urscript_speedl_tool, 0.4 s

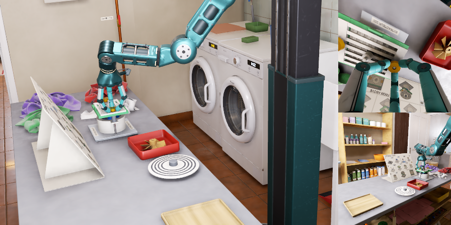R -256 571 1637, 0 100 0, 25 0 -97, 24, tips 0 -21 151, 17 10 151, -18 10 152. Base. Camera 1514, -2 35 94, 100 7 0

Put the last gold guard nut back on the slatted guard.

speedl(in_tool([0.000, -0.002, -0.002, -0.01, -0.02, 1.89]), a=5)
rq_move(240)
set_thumb([0.000, 0.000, 0.000])
set_index([0.003, 0.003, 0.003])
set_middle([-0.003, 0.003, 0.002])
set_base([0.000, 0.000, 0.000])
